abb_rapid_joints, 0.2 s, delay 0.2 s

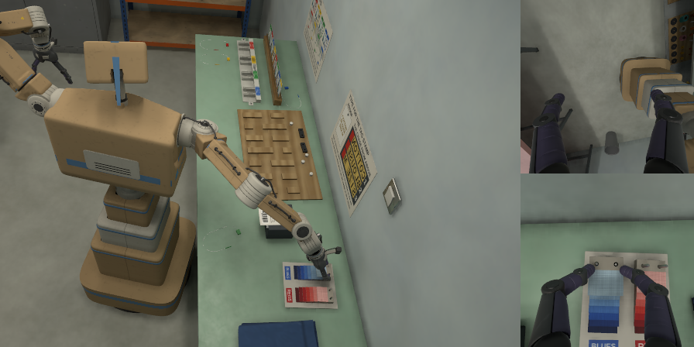R joints 80 138 -128 58 -20 23 -158, -208 -828 63, 9 -50 -86, -98 -18 1, 37, tips 0 -27 146, 0 27 147. L joints -9 131 19 124 -68 35 -128, 288 413 235, 0 0 -100, 0 -100 0, 126, tips 0 75 146, 0 -74 147. Torso joints 450. Base. Camera -978 -474 1528, 62 -2 -79, 16 -98 15
T_ROB_R: MoveAbsJ [80.1,138.4,-128.4,58.1,-19.6,22.6,-158.2], vmax, fine, tool0;
T_ROB_R: g_MoveTo 36.8;
T_ROB_R: Set_thumb [0.0,-26.7,146.1];
T_ROB_R: Set_index [0.0,26.7,146.9];
T_ROB_L: MoveAbsJ [-9.1,131.2,19.4,123.7,-68.1,35.0,-128.0], vmax, fine, tool0;
T_ROB_L: g_MoveTo 126.1;
T_ROB_L: Set_thumb [0.0,74.6,146.0];
T_ROB_L: Set_index [0.0,-74.1,146.5];
Set_torso [449.8];
Set_base [0.0,0.0,0.0];

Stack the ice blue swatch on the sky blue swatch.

T_ROB_R: MoveAbsJ [82.0,138.0,-130.0,57.2,-19.0,22.2,-158.7], vmax, fine, tool0;
T_ROB_R: g_MoveTo 22.3;
T_ROB_R: Set_thumb [0.0,0.9,134.4];
T_ROB_R: Set_index [0.0,-13.4,126.9];
Set_base [0.2,0.0,0.0];
